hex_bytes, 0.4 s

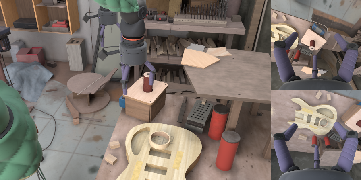R -6 438 715, 0 100 0, -57 0 82, 102. L -116 440 1087, 0 100 0, -57 0 82, 102. Camera 812, 0 54 84, 100 0 0

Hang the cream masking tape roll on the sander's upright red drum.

7757FB8858008008000017FB7FC7FA800800800000
